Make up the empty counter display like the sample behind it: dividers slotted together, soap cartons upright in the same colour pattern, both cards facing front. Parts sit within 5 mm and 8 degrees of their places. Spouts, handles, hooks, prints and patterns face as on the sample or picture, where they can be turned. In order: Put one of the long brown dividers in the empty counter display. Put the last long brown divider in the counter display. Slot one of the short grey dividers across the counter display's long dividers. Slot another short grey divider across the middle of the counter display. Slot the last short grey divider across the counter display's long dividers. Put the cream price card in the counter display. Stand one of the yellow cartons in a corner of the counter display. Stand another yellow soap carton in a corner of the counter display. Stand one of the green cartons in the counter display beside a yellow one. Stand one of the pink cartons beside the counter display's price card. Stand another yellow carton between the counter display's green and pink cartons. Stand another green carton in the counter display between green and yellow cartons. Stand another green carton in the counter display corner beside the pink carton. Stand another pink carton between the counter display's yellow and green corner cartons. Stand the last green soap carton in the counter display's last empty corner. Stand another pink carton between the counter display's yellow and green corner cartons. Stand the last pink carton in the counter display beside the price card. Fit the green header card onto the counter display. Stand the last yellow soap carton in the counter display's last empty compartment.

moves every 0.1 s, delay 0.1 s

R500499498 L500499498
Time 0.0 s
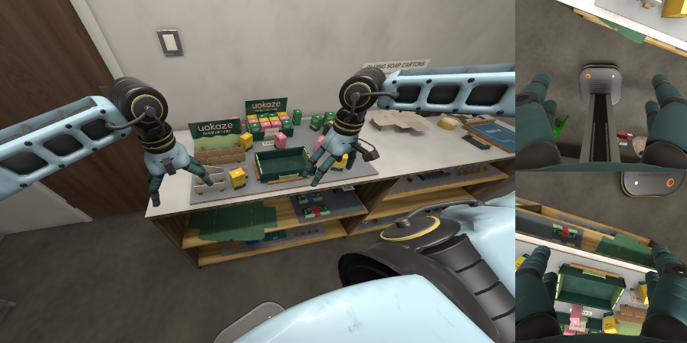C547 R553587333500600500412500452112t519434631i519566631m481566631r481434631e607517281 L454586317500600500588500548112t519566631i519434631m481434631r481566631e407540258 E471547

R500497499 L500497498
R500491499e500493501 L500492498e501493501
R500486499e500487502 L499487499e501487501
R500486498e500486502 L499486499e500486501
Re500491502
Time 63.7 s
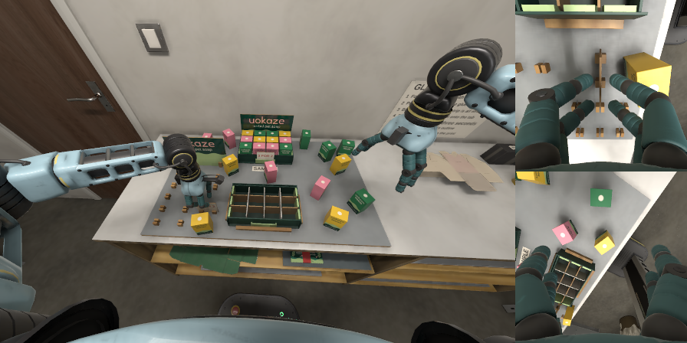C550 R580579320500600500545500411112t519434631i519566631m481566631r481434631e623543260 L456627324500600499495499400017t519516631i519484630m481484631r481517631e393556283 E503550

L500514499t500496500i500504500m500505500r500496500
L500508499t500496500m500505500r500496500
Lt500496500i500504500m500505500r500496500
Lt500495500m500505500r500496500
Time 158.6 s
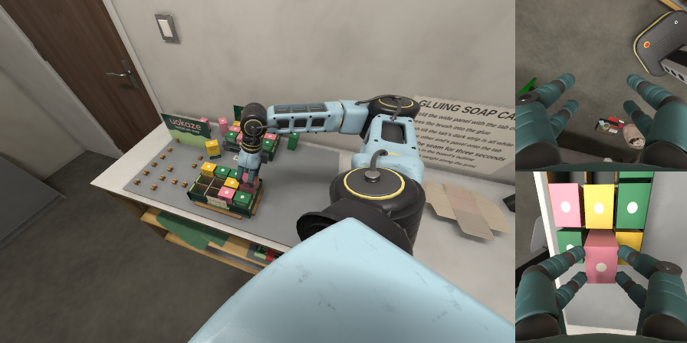C550 R495616339492600496530507595034t519475630i519525631m481525631r481475631e575556334 L372593220501600500600499509058t518537631i519463631m481463631r481537631e402549151 E454550

R496519496504500494500
R498514498
R500509498
hold
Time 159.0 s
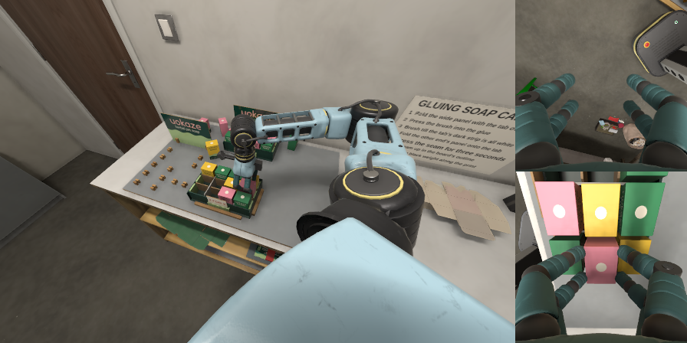C550 R493623338500600500530500595034t519475630i519525631m481525631r481475631e570560336 L372593220501600500600499509058t518537631i519463631m481463631r481537631e402549150 E454550

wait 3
R501500500t500505499i500491498m500492498r500508498
Rt500499500i500499500m500499500r500499500
Rt500498500i500502500m500502500r500498500
R501499499t500496500i500504500m500504500r500496500
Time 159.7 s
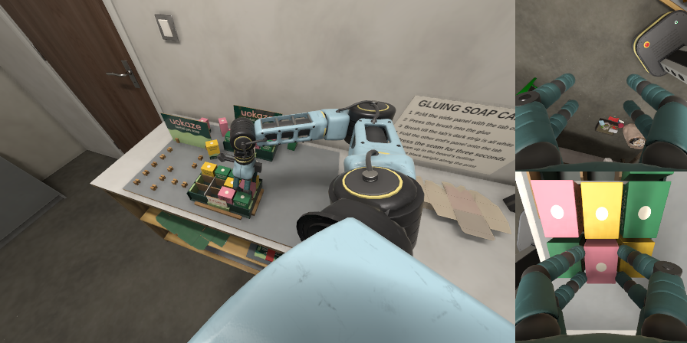C550 R493624338500600500530500595035t519475631i519526631m481526631r481474631e569560336 L372593220501600500600499509058t518537631i519463631m481463631r481537631e402549151 E454550

Rt500490500i500511500m500511500r500489500
Rt500489501i500512500m500512500r500487500
Ri500509500m500509500r500491500
Rt500496500i500504500m500504500r500496500
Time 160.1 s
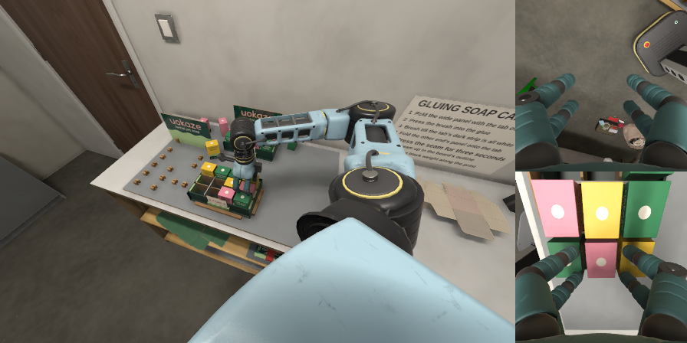C550 R493624338500600500530500595053t519466631i519534631m481534631r481466631e569560337 L372593220501600500600499509058t518537631i519463631m481463631r481537631e402549151 E454550

hold
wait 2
R500498500
R501491500
R501481500500501500500
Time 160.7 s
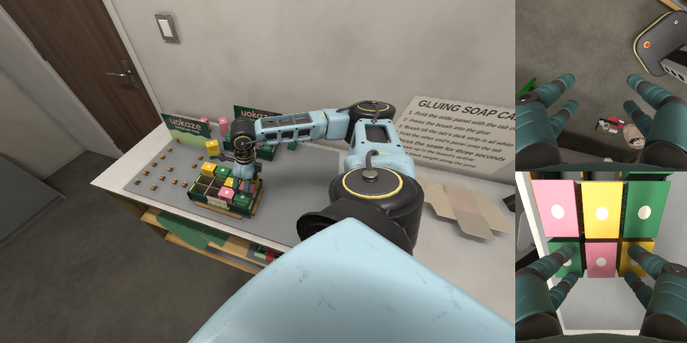C550 R493624338500600500530500595060t519462631i519538631m481538631r481462631e569560337 L372593220501600500600499509058t518537631i519463631m481463631r481537631e402549151 E454550

R507475507500506501500
R516477520501513502500
R525484533501520502500
R530492540501524503500
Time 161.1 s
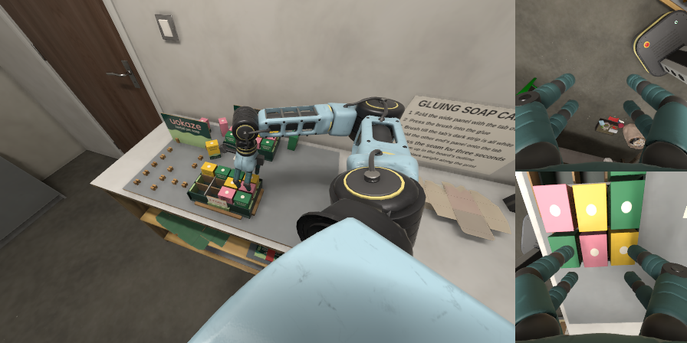C550 R496617342499600501538500593060t519462631i519538631m481538631r481462631e572558336 L372593220501600500600499509058t518537631i519463631m481463631r481537631e402549151 E454550

R532496542502525503500
R531498542502525503500
R530499541503525502500
R529499540503526502500
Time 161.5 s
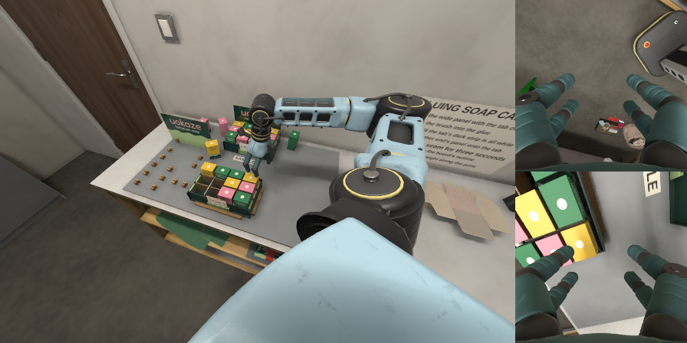C550 R505615355496600503562500579060t519462631i519538631m481538631r481462631e580554331 L372593220501600500600499509058t518537631i519463631m481463631r481537631e402549151 E454550

R529500539503526502500
R529500538503526502500
R529500537503525502500
R528499537503525502500
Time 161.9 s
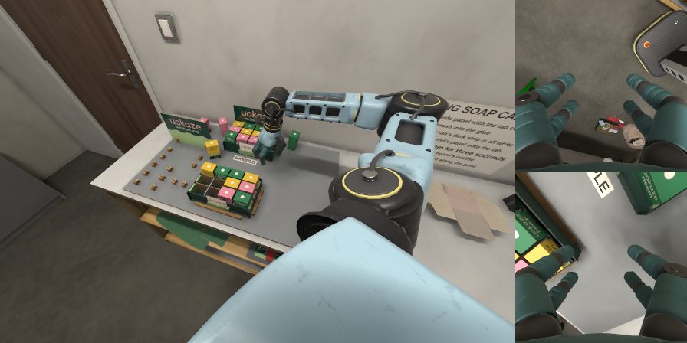C550 R514616368495600507582500558060t519462631i519538631m481538631r481462631e584551328 L372593220501600500600499509058t518537631i519463631m481463631r481537631e402549151 E454550

R528499537504525501500
R527499537504525501500
R527499537504526501500
R528500536504526501500
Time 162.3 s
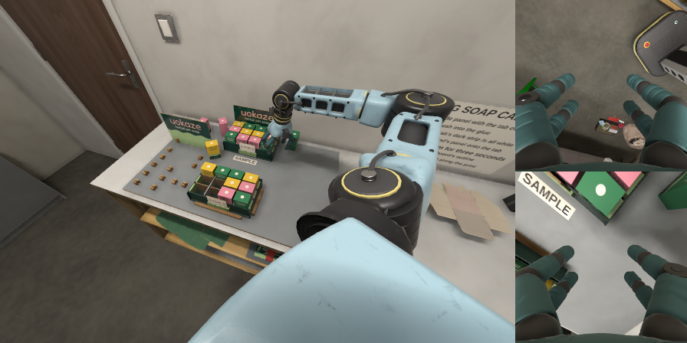C550 R523615381496599511595500533060t519462631i519538631m481538631r481462631e585550327 L372593220501600500600499509058t518537631i519463631m481463631r481537631e402549151 E454550

R528500537504525501500
R528500537504525500500
R528499539504525500500
R528499539504525499500
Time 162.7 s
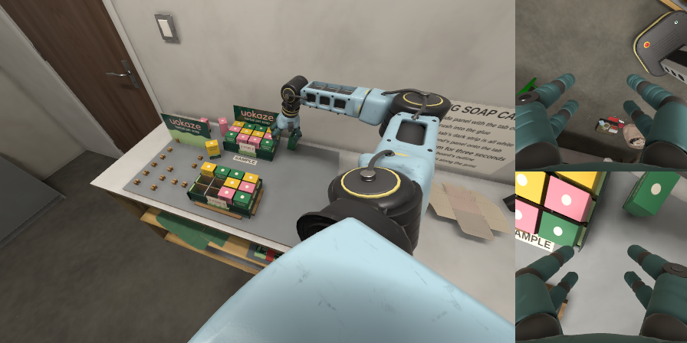C550 R532616393499599516600500504060t519462631i519538631m481538631r481462631e584551328 L372593220501600500600499509058t518537631i519463631m481463631r481537631e402549151 E454550

R530499541504525499500
R530499542504525499500
R529502540504524499500
R526508536504522499500e479509514
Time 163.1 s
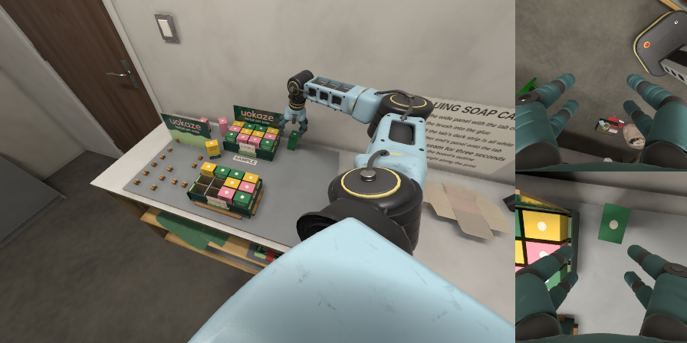C550 R542615407504598518597500476060t519462631i519538631m481538631r481462631e580553331 L372593220501600500600499509058t518537631i519463631m481463631r481537631e402549151 E454550

R519510526504516499500e483505511
R511507515503510499500
R505502506
hold
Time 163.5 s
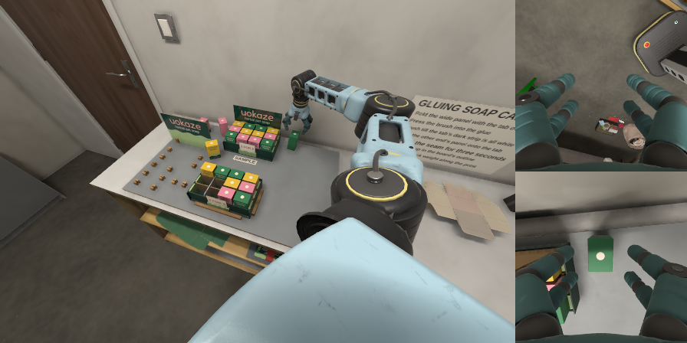C550 R548618415509598520591500459060t519462631i519538631m481538631r481462631e574555334 L372592220501600500600499509058t518537631i519463631m481463631r481537631e402549150 E454550

hold
hold
R500500499
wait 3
R500499499
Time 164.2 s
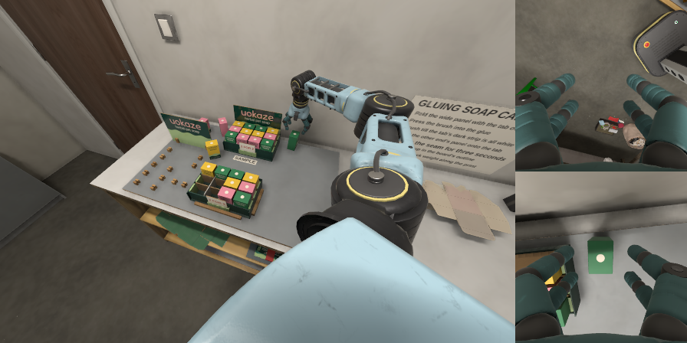C550 R548618415509597521591500459060t519462631i519538631m481538631r481462631e574555334 L372592220501600500600499509058t518537631i519463631m481463631r481537631e402549151 E454550

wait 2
R499509499t500505500i500495500m500495500r500505500
R499518499
R499525499t500505500m500495500r500505500
R500525499t500505500i500495500m500495500r500505500
R500521498t500505500i500495500m500495500r500505500
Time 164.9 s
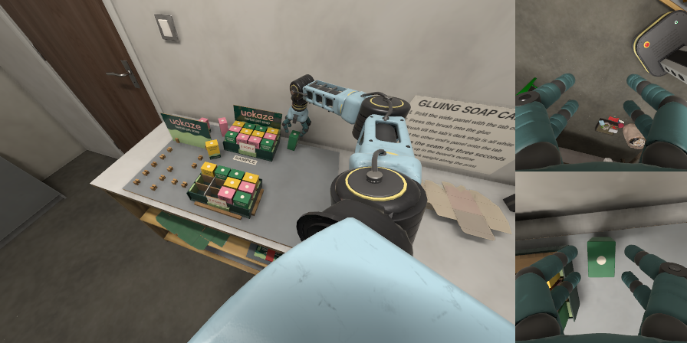C550 R548623416509597521591500459052t519466631i519534631m481534631r481466631e573557335 L372592220501600500600499509058t518537631i519463631m481463631r481537631e402549151 E454550

R501515498t500505500i500495500m500495500r500505500
R501509499t500505500i500494500m500495500r500505500
Rt500505500i500494500m500494500r500505500
Rt500505500i500494500m500494500r500505500
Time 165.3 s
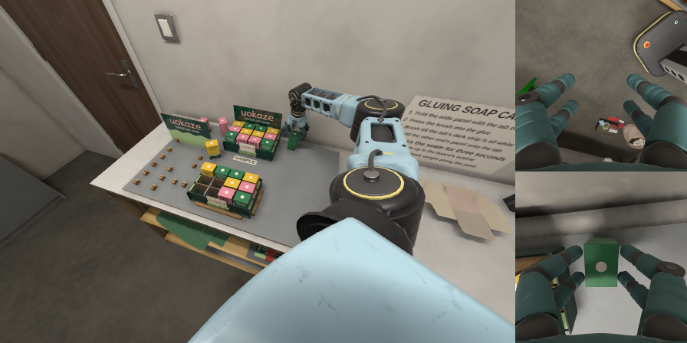C550 R548629415509597521591500459041t519472631i519529632m481529631r481471631e572558335 L372592220501600500600499509058t518537631i519463631m481463631r481537631e402549150 E454550

R500499499t500500501i500499500m500494500r500506500
R500498499t500502500i500495499m500496499r500504499
R500496499t500507498i500488497m500490497r500510497
R500486499t500511496i500482494m500483494r500516495
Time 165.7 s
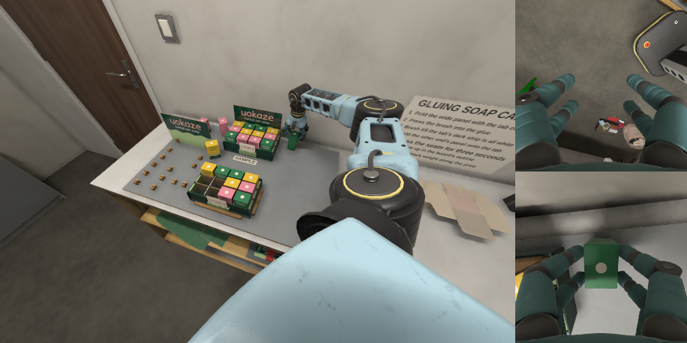C550 R547629415509597521591500459036t519474632i519526632m481526632r481474632e572558335 L372592220501600500600499509058t518537631i519463631m481463631r481537631e402549151 E454550

R500472499500499500500t500512496i500482494m500482494r500517494
R497455496500494500500t500511497r500517495
R492443492500488500500
R482440485500482500500
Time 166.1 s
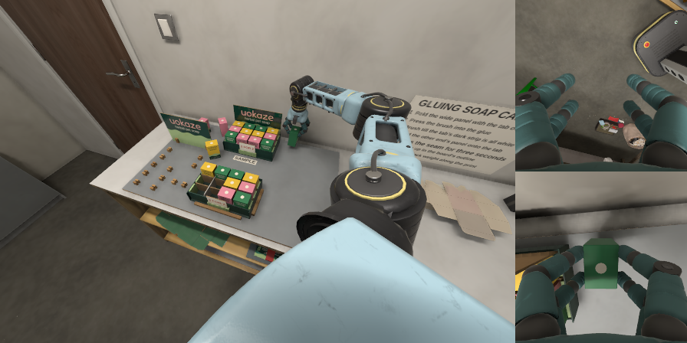C550 R547620415508597521592500462034t519475631i519525631m481525631r481475631e574556334 L372592220501600500600499509058t518537631i519463631m481463631r481537631e402549150 E454550

R472444477500479500500
R460457468500477500500
R452470462500477500500
R446483458499476500500
